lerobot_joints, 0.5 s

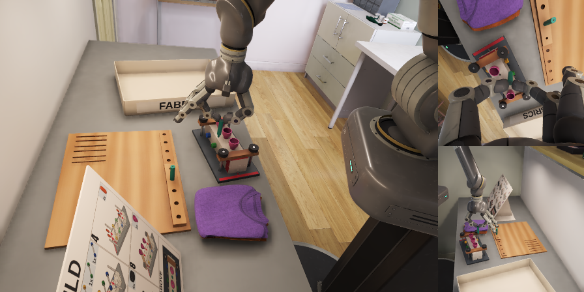R joints -13 20 -27 129 7 39 -42, 456 -82 146, 1 0 -100, 100 8 1, 4, tips 0 -16 158, 30 108 170, 0 11 160, -30 105 172. Torso joints 772. Camera 367 574 588, 10 -77 -62, -96 -23 14
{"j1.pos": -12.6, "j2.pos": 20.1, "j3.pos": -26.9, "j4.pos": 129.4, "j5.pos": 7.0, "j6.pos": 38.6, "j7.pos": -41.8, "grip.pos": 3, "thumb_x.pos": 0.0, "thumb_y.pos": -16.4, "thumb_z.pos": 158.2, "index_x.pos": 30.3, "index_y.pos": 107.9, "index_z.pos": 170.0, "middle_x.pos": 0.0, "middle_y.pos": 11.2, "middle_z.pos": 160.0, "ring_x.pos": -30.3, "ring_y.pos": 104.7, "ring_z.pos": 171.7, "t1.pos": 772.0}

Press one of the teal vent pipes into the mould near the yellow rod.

{"j1.pos": -6.9, "j2.pos": 21.1, "j3.pos": -25.8, "j4.pos": 133.2, "j5.pos": 10.4, "j6.pos": 33.4, "j7.pos": -47.4, "grip.pos": 0, "thumb_x.pos": 0.0, "thumb_y.pos": -9.9, "thumb_z.pos": 154.5, "index_x.pos": 30.3, "index_y.pos": 104.9, "index_z.pos": 171.3, "middle_x.pos": 0.0, "middle_y.pos": 0.7, "middle_z.pos": 154.0, "ring_x.pos": -30.3, "ring_y.pos": 98.9, "ring_z.pos": 174.9, "t1.pos": 772.0}
